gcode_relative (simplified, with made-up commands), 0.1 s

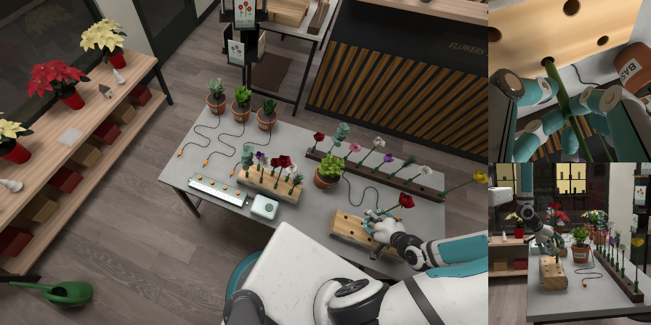R 445 -75 134, 50 35 -79, 65 45 61, 42, tips 0 -31 147, 12 -3 143, 17 23 147, -17 23 147, -12 -3 143. Base. Camera -4 222 993, 39 27 -88, 56 -83 0

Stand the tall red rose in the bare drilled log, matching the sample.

G91 G1 X-0.5 Y-0.3 Z-6.9 A0.0 B0.0 C0.0 S42.7
